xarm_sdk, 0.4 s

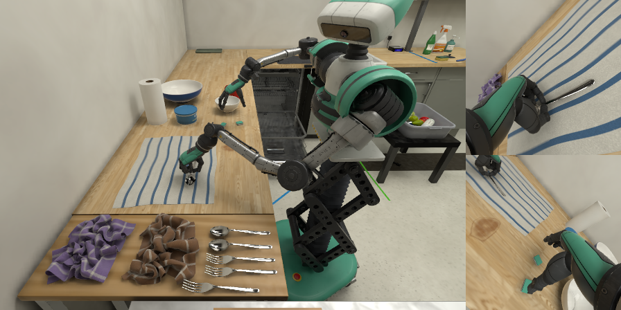R 422 -322 1041, -1 0 -100, 96 27 -1, 96, tips 15 -12 123, 21 106 124, 4 106 125, -13 107 122, -28 104 102. L 587 75 921, -1 7 -100, -100 -9 0, 0, tips 17 -35 107, 19 -52 109, 7 -45 65, -10 -42 58, -22 -41 52. Base. Camera 397 856 1557, 2 -82 -57, -100 -2 -1
right.set_servo_cartesian([422.0, -321.6, 1040.7, -179.7, -0.1, 105.7])
right.set_gripper_position(850)
right.move_thumb(14.9, -12.0, 123.1)
right.move_index(21.1, 105.6, 124.2)
right.move_middle(4.0, 106.3, 125.3)
right.move_ring(-12.5, 106.7, 121.6)
right.move_little(-28.1, 104.4, 102.2)
left.set_servo_cartesian([586.7, 75.2, 921.4, 179.9, 3.9, -85.1])
left.set_gripper_position(0)
left.move_thumb(17.3, -35.3, 107.0)
left.move_index(19.0, -51.6, 108.7)
left.move_middle(6.6, -44.5, 64.5)
left.move_ring(-9.7, -41.7, 57.6)
left.move_little(-21.5, -41.0, 52.5)
base.move(0.0, 0.0, 0.0)

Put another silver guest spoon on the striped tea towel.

right.set_servo_cartesian([421.9, -321.5, 1040.8, -179.7, -0.1, 105.7])
left.set_servo_cartesian([586.7, 75.2, 921.6, 179.9, 3.9, -85.1])
left.set_gripper_position(86)
left.move_thumb(17.2, -28.0, 106.3)
left.move_index(17.5, -62.6, 107.6)
left.move_middle(6.6, -43.0, 68.6)
left.move_ring(-9.7, -41.2, 61.2)
left.move_little(-21.1, -39.0, 55.5)
